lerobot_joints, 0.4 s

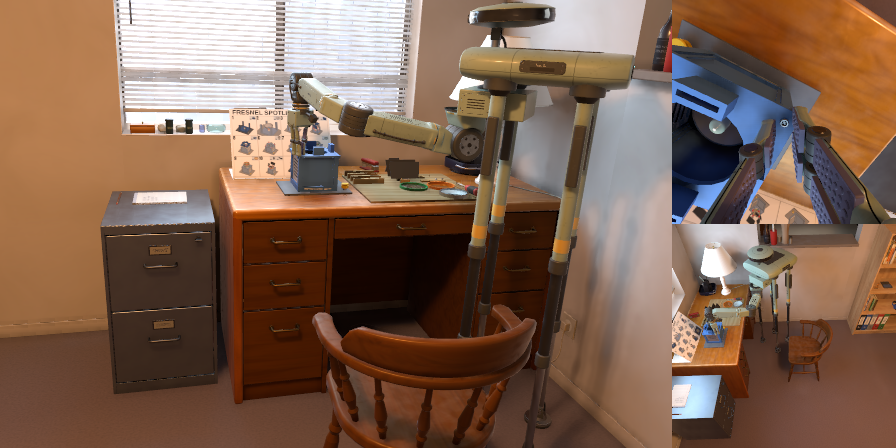R joints -42 100 79 77 83 103 165, 813 29 165, 0 0 -100, 37 93 0, 16. Torso joints 603. Base. Camera -252 1900 576, 41 -86 -31, -89 -45 5
{"j1.pos": -42.0, "j2.pos": 99.6, "j3.pos": 79.2, "j4.pos": 77.2, "j5.pos": 82.9, "j6.pos": 102.7, "j7.pos": 164.9, "grip.pos": 13, "t1.pos": 603.5, "forward.pos": 0.0, "left.pos": 0.0, "turn_left.pos": 0.0}

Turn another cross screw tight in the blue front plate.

{"j1.pos": -42.4, "j2.pos": 100.6, "j3.pos": 80.3, "j4.pos": 77.0, "j5.pos": 81.7, "j6.pos": 101.9, "j7.pos": 134.5, "grip.pos": 13, "t1.pos": 603.4, "forward.pos": 0.1, "left.pos": 0.0, "turn_left.pos": 0.0}
